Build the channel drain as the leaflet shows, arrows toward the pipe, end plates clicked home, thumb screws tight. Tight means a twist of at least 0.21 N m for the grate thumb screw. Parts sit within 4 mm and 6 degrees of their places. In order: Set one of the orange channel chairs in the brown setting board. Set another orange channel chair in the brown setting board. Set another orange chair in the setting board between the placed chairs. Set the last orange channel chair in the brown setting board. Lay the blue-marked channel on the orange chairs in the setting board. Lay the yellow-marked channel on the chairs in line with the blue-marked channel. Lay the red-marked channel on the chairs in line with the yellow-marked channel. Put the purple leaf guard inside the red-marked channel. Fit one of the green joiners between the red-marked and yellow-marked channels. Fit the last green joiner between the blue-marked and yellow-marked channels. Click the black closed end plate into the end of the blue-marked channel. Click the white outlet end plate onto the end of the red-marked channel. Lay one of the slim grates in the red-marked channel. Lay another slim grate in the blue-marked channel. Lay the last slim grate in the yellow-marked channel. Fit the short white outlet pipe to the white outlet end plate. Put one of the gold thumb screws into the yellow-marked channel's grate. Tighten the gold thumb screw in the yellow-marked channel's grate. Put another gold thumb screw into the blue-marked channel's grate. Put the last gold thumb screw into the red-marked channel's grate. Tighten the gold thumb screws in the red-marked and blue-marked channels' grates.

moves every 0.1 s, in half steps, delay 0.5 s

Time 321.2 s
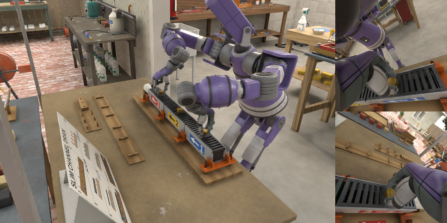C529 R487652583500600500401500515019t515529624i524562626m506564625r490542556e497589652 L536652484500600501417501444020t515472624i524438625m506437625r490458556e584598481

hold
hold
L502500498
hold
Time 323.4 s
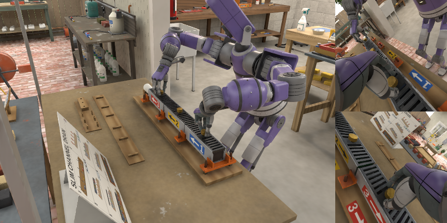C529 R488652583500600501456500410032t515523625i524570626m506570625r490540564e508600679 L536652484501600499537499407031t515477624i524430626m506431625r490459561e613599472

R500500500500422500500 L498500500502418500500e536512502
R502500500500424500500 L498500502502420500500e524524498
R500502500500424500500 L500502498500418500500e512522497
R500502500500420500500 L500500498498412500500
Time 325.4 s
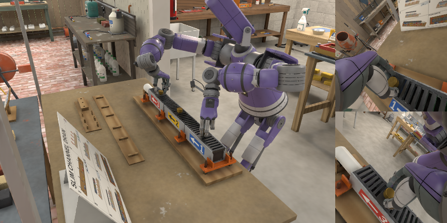C529 R487652583500600500572500570031t515523625i524569626m506570625r490540566e493594631 L536652484500600500516500599031t515476624i524430626m506430625r490460566e607591475

R500500500500506500500t500501500i500495500m500494500 L500500500500506500500t500501500i500506500m500505500
R500500500500508500500i499498499m500495500 L500500498500508500500i500502500m500505500
R500500500500512500500m500497500 L500500498500512500500m500502500
R500500500500520500500t501510498i499493498m500498498 L500500500500520500500t500491498i499504498m500501499
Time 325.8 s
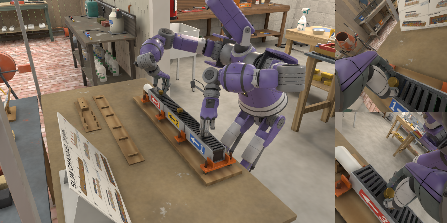C529 R488652583500600500573500569024t515526625i524565626m506567626r490540566e493594631 L536652484500600500518500598026t515474624i524434626m506433625r490460566e607591475

R500500500500534500500t502517496i499490498m500495497r500500497 L500500502500534500500t501484497i499507498m500503498r500500497
R500502500500564500500t503521494i498488497m500492496e502502534 L500500502500568500500t501486497i499508498m500504498e567514490
R500502500500590500500r500500497 L500500500500600500500m500505498r500500497
R500500500500598500500r500500497e508500568 L500502500500608500500m500506498r500500497
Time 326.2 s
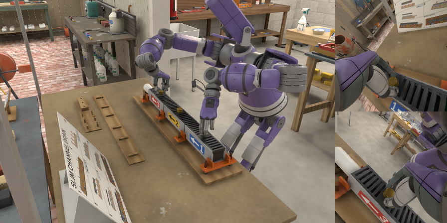C529 R488652583500600500577500564022t514526625i524564626m506563626r490540566e493594632 L536652483500600500524500597023t515475625i524437626m506437626r490460566e609592474

R500500500498598500500 L500502502500606500500t501485496i498509497m499507497
R502502500498592500500r500500497 L500502502502600500500t501484495i498510496r500500497
R502500500500584500500e521502575 L502500500502594502500r500500497
R502500500500580500500m499493497r500501497 L502500500500588502500t501484495i498510497
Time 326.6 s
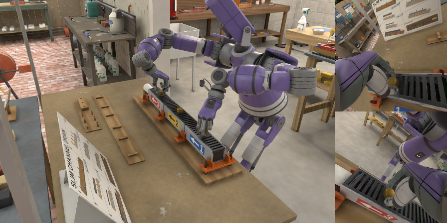C529 R488652583500600500597500525019t513528625i524562626m507563625r490540563e493595638 L536652484501600500566499575020t515472624i524437626m506437625r490460563e621595473

R502500500500580500500 L500500500500588500500r500499498
R500500502498582500500e530500566 L500500500500590500500
R500502502498584500500t505520494r500501498 L500500498500594500500e455518491
R500502500500590500500e536510568 L502500498500600500500r500499499
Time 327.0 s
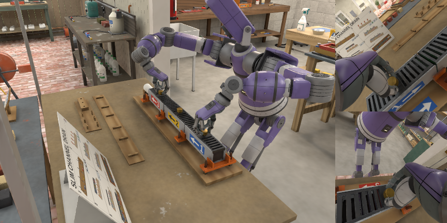C529 R488652583500600500590501457019t513528625i524562626m507562625r490540560e496595654 L536652484501600500599499510019t515472624i524437625m506437625r490460559e633601473

R500502500500594500500 L502500500500606500500
R500502500500592500500t506519494r500502499 L500500502500602500500
R502502500500588500500e520516533 L500500500500596500500i499511497r499499499
R502502500500586500500e509522517 L502500500498594500500
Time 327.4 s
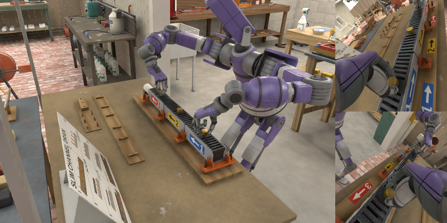C529 R488652583500600500550500413019t513528625i524562626m506563625r490541557e502595669 L536652484500600500585500447019t515472624i524437626m506437625r490459557e628603472

R502502502500586500500 L502500500498594500500e411492518
R502502500502588502500 L502500500498596498500t499489498i498508498m501504499
R500502500502594502500 L500500500498602498500t500488497i498509497m501505498e416490529
R500502500500600500500 L500502500498608500500t500489497i498508497m500504498e424478531
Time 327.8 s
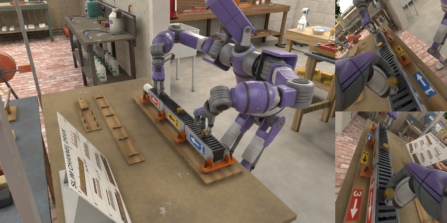C529 R488652583500600500484500401019t513528625i524562626m506562625r490543555e508598678 L536652484500600501527501404019t515472624i524437626m506437625r490458556e610605472

R500502500500604500500 L500502498500614500500t501487496m500505498e436456534
R500500500502608500500 L500500498500612498500t501485496i498509497m500506498
R500502498504610500500 L500500498498574498500t501483495i499510497e475464522
R500500498504606502500 L502500498498528500500
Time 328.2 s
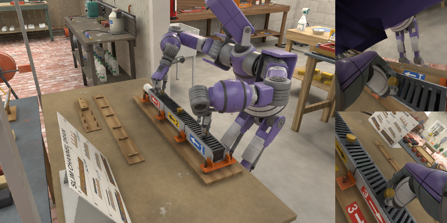C529 R488652583500600500427500432019t513528624i524563626m506563625r490544555e506597675 L536652484500600500456500410020t514472624i524438626m506437625r489457556e592604477

R500500498504568502500 Lt500486496i499509497m500505498
R500500498502528502500 L500500498500500500500t501488497i498507498m500504498
R500500500 L500500500t502486497i498508498m499506498
Lt502488497i498507498m499505498
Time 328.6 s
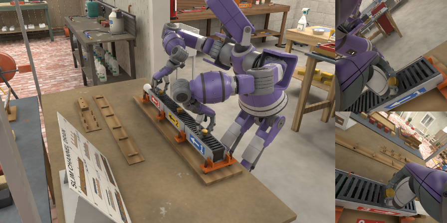C529 R488652583501600499400501505019t514528624i524563626m506562625r490544555e498589655 L536652484501600500407501463020t515472624i524438625m506437625r489457556e582596483

Rt504515496i499490497m500494498 Lt502491498i499506498m500504499
R500500500502496500500t502506499i499496499m500498499 L500500500500496500500t501496499i500502499m501501499
R500500500502490500500t500499500i500501500m500501500 L500500500500490500500t500501500i500499500m501499500
R500500500500478498500t500499500 L500500500500478500500i500499500m500499500
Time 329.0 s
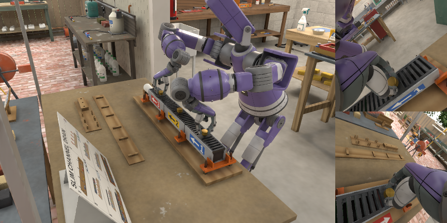C529 R488652583499600499406500535019t514528624i524563626m506562625r490544555e495588646 L536652484500600500406500465020t514472624i524438626m506437625r489457556e582595483

R500500500500466498500t500499500i500502500m500502500 L500500500500464500500t500502500i500498500m500498500
R500502500500436500500t500498500i500502500m500502500e516510563 L500500500500436500500t500502500i500497500m500498500e521504491
R500502500500406500500t500495500i499506500m500505500r500499501 L500500500500408502500t500504500i500496500m500496500
R502500500500394500500i499506499m500505500r500498505 L500500500500394502500t500502500e558502472
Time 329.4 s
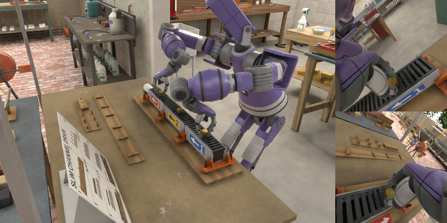C529 R488652583499600500405499531021t514527625i524563626m506563625r490544555e496588646 L536652484500600500408500462022t514473624i524437626m507436625r489457556e582595483

R502498500500392500500t501499500i500504499r500499505 L502500502500392500500t501501500i500496500r500501502
R500498502500398500500i500501499r500499505 L500500500500398500500t501499500r500501505e580498473
R498500502498402500500r500499505 L500500500500402500500t501499500i499498500m500499500r501503506
R500500500498406498500i500499500r500499505 L500498500500408502500r501502506e587494482
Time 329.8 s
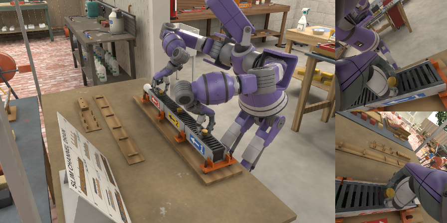C529 R488653583500600500401500485027t514524625i524567626m506566625r490543556e499592660 L536652484500600500434500424027t513476624i524434626m507433625r489457556e587596480

R500500500498412498500r500499504 L500500500500414502500t501500500r500501505
R498498500498414500500e500502500 L500500500502414502500r500500504
R498498500500412500500 L500500500500412502500
R498500500500410500500e474516470 L500500500500410502500
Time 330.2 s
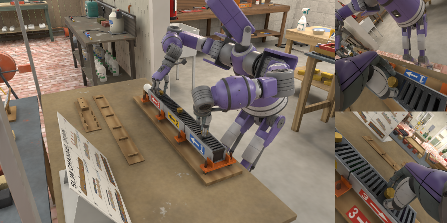C529 R488653583500600501439501421032t515523625i524570625m506570625r490541562e507599677 L536652484501600499506499400031t514476624i524430626m507431625r490459560e603596474

R500500500500408500500 L500500500500410502500
R502502500500412500500m501500500 L500498502502414500500e554504505
R502500500500416500500 L498498502502418500500e538514502
R500500500500418500500 L498500500500418500500e524524498
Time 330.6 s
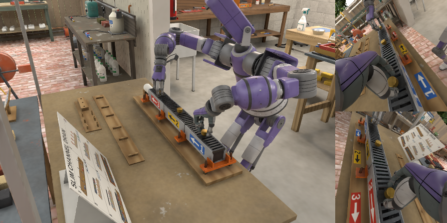C529 R488652583500600501499501400031t515523625i524570625m506570625r490540566e507600678 L536653484501600499565499424031t515476624i523430626m507430625r490460566e621596473

R498500500500416500500 L500502498500416500500
R500502500500416500500 L500502498500414500500e490504499
R500500500500412500500 L498498498500410502500
R498500500502408502500e479490417 L498498498500406502500
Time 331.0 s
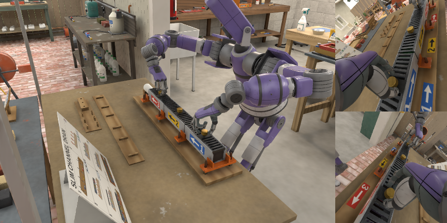C529 R488653583500600500560500420031t515523625i524570625m506570625r490540566e500603667 L536652484501600500597499477031t515476624i523430626m507430625r490460566e632597473

R498500500502398502500 L498498498500398500500
R498502500500394502500e489484421 L498500498500394498500
R500504500500390500500e495468428 L498502500498390498500
R500500500502394502500 L500500498498392500500
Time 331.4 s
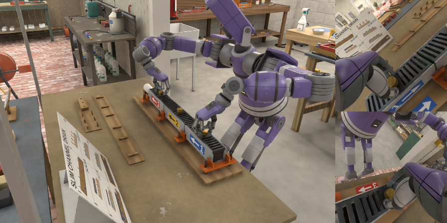C529 R488653583500600500596500471031t515523625i524570625m507570625r490540566e494604652 L536653484501600500592499540031t515476624i523430626m507430625r490460566e631598473

R500498500502428502500e507450457 L502500500498426500500e443492510
R500500500500468500500 L500500502500468498500
hold
R500498500500500500500
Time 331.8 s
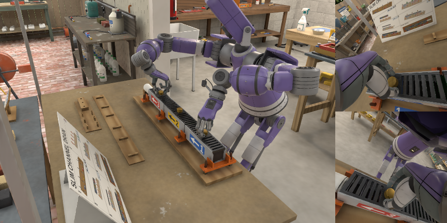C529 R488653583500600499588500547031t515523625i524570625m507570625r490540566e492599635 L536652484500600501537499593031t515476624i523430626m507430625r490460566e612591474

L500502500
hold
hold
R500502502500502500500t500506500i500496500m500496500 Lt500496500i500505500m500504500
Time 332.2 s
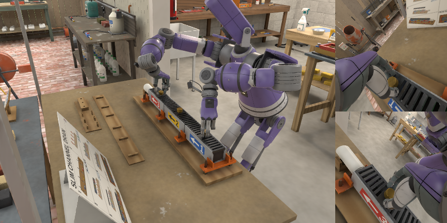C529 R488652583500600500568500573031t515523625i524570625m507570625r490540566e493593630 L536652484500600500505500600031t515476624i523430626m507430625r490460566e603591476

R500502502500506500500i500495500m500495500 L500500500500502500500i500506500m500505500
R500500500500506500500t500506500i500495500 L500500500500506500500t500496500i500506500
R500500500500506500500t500501499i500495500m500495500 L500500500500506500500t500499500i500506500m500505500
R500500500500508500500i500495500m500495500 L500500500500508500500t500501500i500506500m500505500
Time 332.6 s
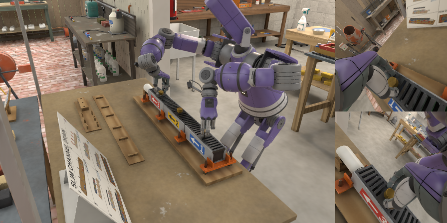C529 R488652583500600500568500573031t515523625i524570625m507570625r490540566e493593630 L536652484500600500505500600031t515476624i523430626m507430625r490460566e603591476

R500500500500512500500i500495500m499500500 L500500500500512500500t500497499i500502499m500501499
R500500500500520500500t500506499i499499499m499499499 L500502500500520500500t501490498i499504498m499502498r500500498
R500500500500534500500t501513498i499497499m499495498r500500498e501496514 L500502500500534500500t501483495i499506497m499504497r500500497
R500500500500564500500t502515497i499496498m500494498r500500497 L500500500500564500500t501483496i499507498m500505498
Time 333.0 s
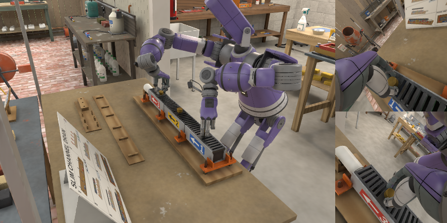C529 R488652583500600500571500571023t515526625i524564625m507565625r490540566e493593630 L536652484500600500508500600023t515474624i524436626m507435625r490460566e604591475

R502500500500592500500i499495498m500494498 L500500500500592500500t500483495i499508497m500506498r500500497
R502500500498606500500i499493498m500493497r500500497e507506572 L502500500500606500500t500486496i499507498m500505498r500500497e604530489
R500500500498606500500t502514496i499493498m500492497r500500497 L502500500500606500500t500484496i499508498m500506498
R500500500500600500500t502516496i499492498m500491497e519500585 L502500500502602502500r500500497
